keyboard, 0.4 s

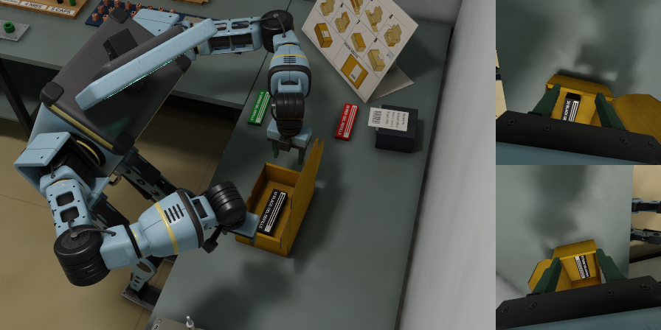R -77 1244 732, 7 98 20, -93 -1 38, 62. L 56 1314 1022, -1 100 0, 93 1 -37, 62. Base. Camera 2229, -4 80 60, 100 4 0

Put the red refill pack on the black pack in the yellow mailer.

L> d51 w99 q1
